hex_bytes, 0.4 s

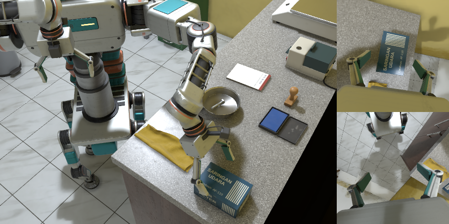R -372 768 861, 0 100 0, 99 0 13, 144. L 106 905 550, 37 89 -28, -60 0 -80, 135. Camera 993, -4 74 67, 100 5 0

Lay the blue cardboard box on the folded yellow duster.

7FF7FF8008008008000028047FE8088008008000DC
